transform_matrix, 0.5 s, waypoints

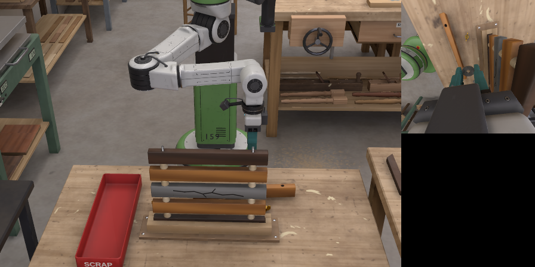R 722 144 1008, 0 0 -100, 100 0 0, 28. Base. Camera 2205 87 1967, -85 -6 -53, -6 100 -2
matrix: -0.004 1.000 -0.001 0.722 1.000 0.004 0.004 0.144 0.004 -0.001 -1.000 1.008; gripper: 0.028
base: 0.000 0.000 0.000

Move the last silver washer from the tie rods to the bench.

matrix: -0.004 1.000 0.003 0.725 1.000 0.004 0.004 0.143 0.004 0.003 -1.000 0.817; gripper: 0.000
